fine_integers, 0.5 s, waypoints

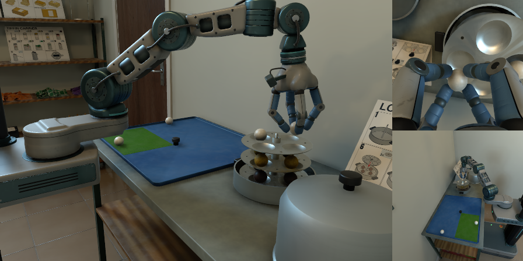R 578 -393 1018, 11 -8 -99, 60 80 0, 29, tips 0 -24 157, 25 0 157, 0 24 157, -25 0 157. Base. Camera -79 -905 1243, 54 79 -29, 83 -56 1
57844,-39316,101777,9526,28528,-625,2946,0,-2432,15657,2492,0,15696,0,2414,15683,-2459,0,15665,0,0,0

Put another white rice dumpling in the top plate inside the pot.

57742,-39119,100651,9577,28669,-617,1446,0,-2079,15493,2112,0,15581,0,1980,15524,-2154,-100,15562,-3,0,3
